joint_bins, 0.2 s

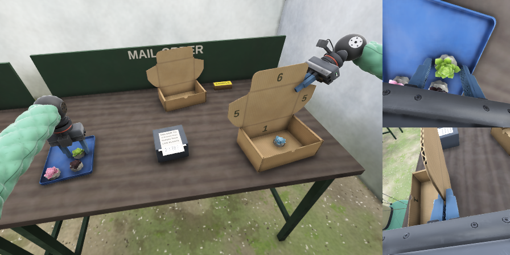R joints 90 47 -74 88 134 -73 -55, 848 -156 1032, -9 81 -58, 100 9 -3, 2. L joints 110 55 -122 62 107 -82 8, 900 686 845, 0 0 -100, 10 -100 0, 54. Torso joints 469. Base. Camera 313 349 1416, 73 -14 -67, -21 -98 -3

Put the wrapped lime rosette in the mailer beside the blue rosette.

128 128 128 128 128 128 128 0 127 128 128 128 127 128 128 123 128 128 128 128
